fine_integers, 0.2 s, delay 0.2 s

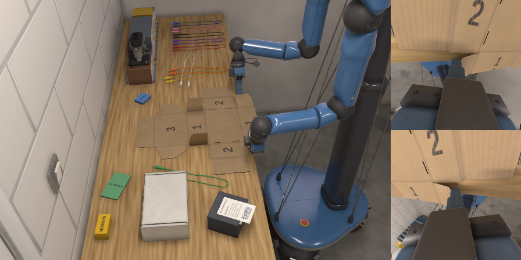R 388 -197 890, 1 42 -91, -1 -91 -42, 0. L 389 194 891, 0 -42 -91, 0 -91 42, 0. Base. Camera 650 1352 2056, -2 -75 -67, -100 7 -5
38844,-19671,89040,-27070,117,-47,0,38940,19364,89052,27090,48,34,0,0,0,0

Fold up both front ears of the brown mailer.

38804,-17719,91042,-25210,38,3,0,38882,17460,91028,25189,-8,-11,42,0,-2,-2
